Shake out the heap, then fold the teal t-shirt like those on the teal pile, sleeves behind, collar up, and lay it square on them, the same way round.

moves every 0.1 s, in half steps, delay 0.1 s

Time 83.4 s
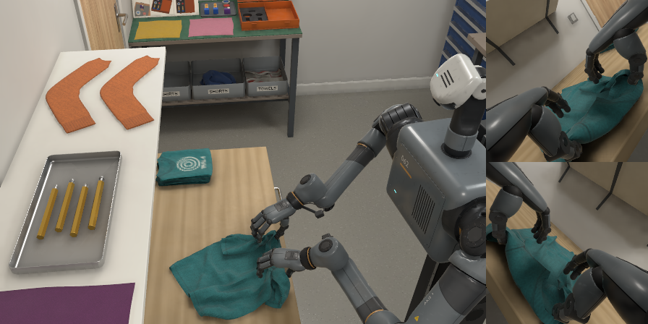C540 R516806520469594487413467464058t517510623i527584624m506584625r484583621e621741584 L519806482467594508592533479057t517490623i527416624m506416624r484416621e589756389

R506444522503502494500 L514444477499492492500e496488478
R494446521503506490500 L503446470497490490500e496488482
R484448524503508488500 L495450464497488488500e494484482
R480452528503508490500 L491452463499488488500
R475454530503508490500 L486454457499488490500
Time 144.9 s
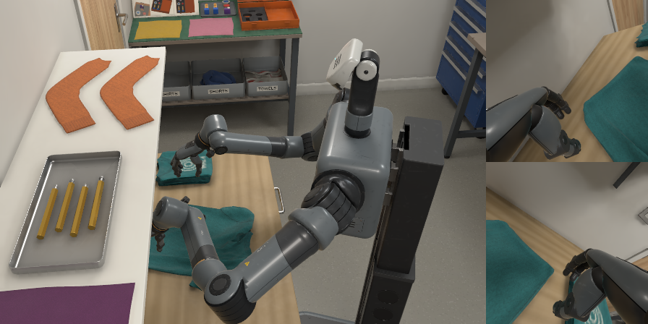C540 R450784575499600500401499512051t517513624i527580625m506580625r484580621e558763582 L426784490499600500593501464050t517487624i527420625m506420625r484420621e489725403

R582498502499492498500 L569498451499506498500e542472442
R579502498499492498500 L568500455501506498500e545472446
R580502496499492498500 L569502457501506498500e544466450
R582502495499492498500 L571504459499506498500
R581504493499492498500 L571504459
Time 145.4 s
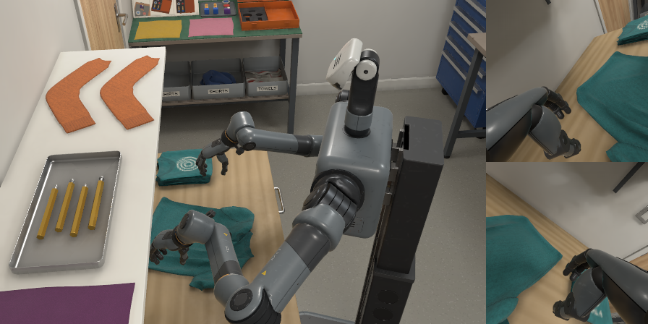C540 R472783575499600500400499504051t517513624i527580625m506580625r484580621e579764584 L444783478500600500591501459050t517487624i527420625m506420625r484420621e501716387

R583506493499494498500 L574504460499504498500
R585508490499494498500 L574506462500506500500
R581508491499492498500 L573508465500506500500
R562506493 L558508471499504498500
R544506494500496500500 L539508483499504498500e531492485
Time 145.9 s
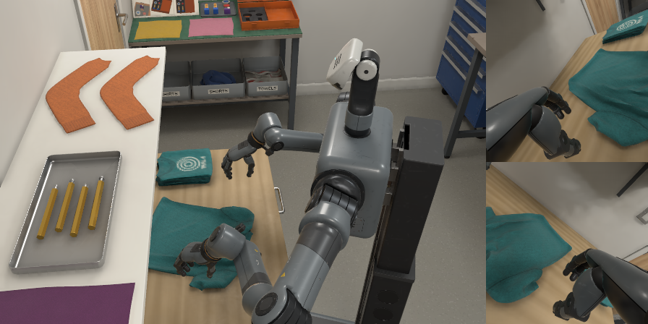C540 R495785573500600500400500498051t517513624i527580625m506580625r484580621e603761582 L465785467499600500589501455050t517487624i527420625m506420625r484420621e514706377

R524506497 L522506490e534516486
Le523518491
R502500499
R500500500
hold
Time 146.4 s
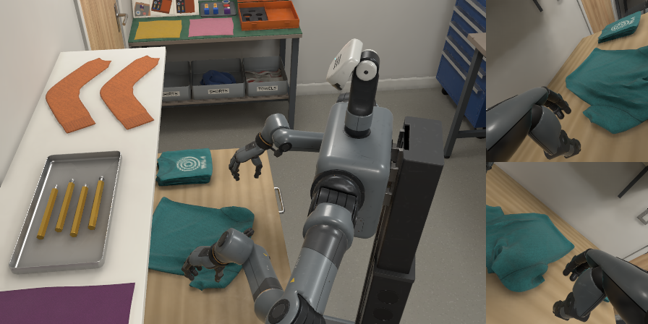C540 R499786573500600500400500496051t517513624i527580625m506580625r484580621e610758580 L469786465500600500588500453050t517487624i527420625m506420625r484420621e520707374

hold
R496506487500502500500 L505504511
R492514473500504500500 L512512526500498500500
R489522462500508500500 L515522539500496500500
R487530454500510500500 L516530548500496500500
R488534451500510500500 L518534549500496500500
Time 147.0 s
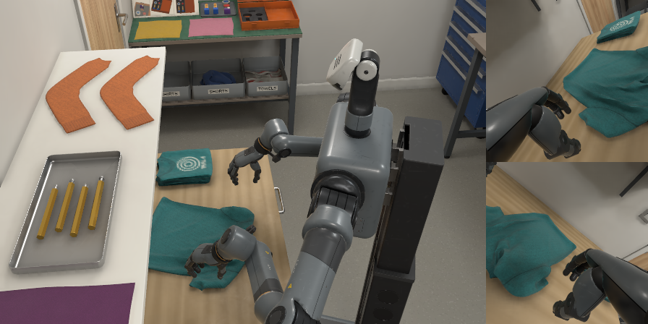C540 R498789567500600500400500500051t517513624i527580625m506580625r484580621e609761578 L471789471500600500589500455050t517487624i527420625m506420625r484420621e519716376

R489538455500510500500 L518536547500496500500
R490540459498510501500 L518540543500496500500
R492542465498510501500 L517542537501496502500
R493544469500510500500 L513544532501496502500e501546531
R496546472 L512548528
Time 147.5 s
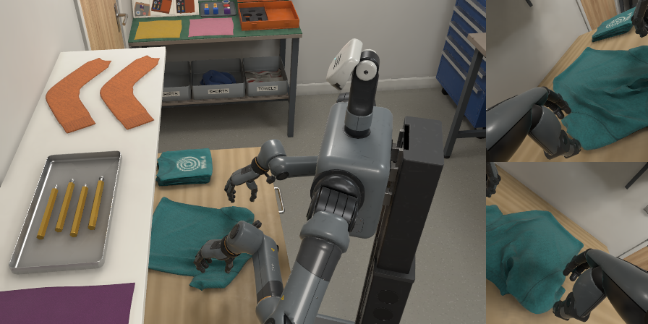C540 R495799556500600500400500510051t517513624i527580625m506580625r484580621e606766568 L475799483500600500591500458050t517487624i527420625m506420625r484420621e518737385

R498552478500504500500 L511552524
R499554484 L510552520
R499544490 L508544514
R500532492 L505534509
R501518496 L503518503
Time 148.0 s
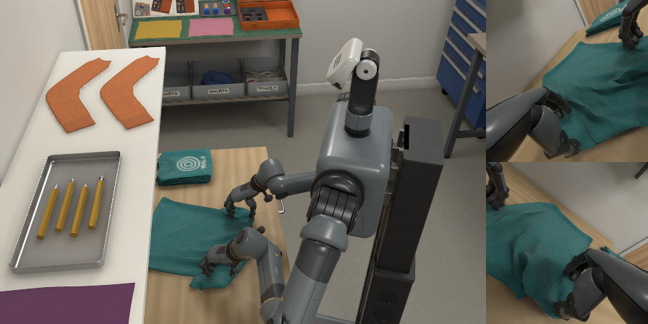C540 R494813550501600500401501514051t517513624i527580625m506580625r484580621e606767562 L478813489500600500591500459050t517487624i527420625m506420625r484420621e519746392

hold
hold
Rm500500499 L500500500
hold
R502500501 L499500496
R503500503 L498500492
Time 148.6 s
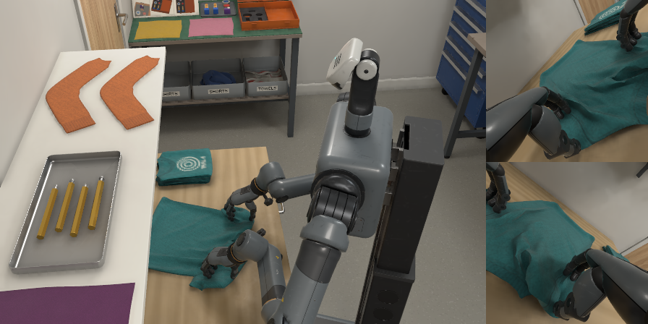C540 R494815550500600500401500514051t517513624i527580625m506580624r484580621e606767562 L478815489500600500591500459050t517487624i527420625m506420625r484420621e520748393

R506500507m500499500 L499500488
R509502508 L498500484
R509502510m500499501 L496500485
R509500510 L496500485
R511500509 L496500485
